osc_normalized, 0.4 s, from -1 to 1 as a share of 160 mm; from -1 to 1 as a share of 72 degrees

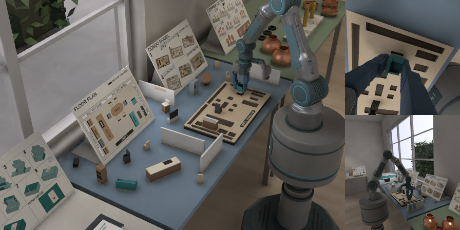R 350 -265 58, -4 7 -100, -97 25 6, 33. Base. Camera 128 1948 1463, 22 -78 -58, -97 -26 -1

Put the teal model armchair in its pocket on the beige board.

[0.002, 0.001, -0.050, 0.000, 0.000, 0.000, 0.40, 0.000, 0.000, 0.000]
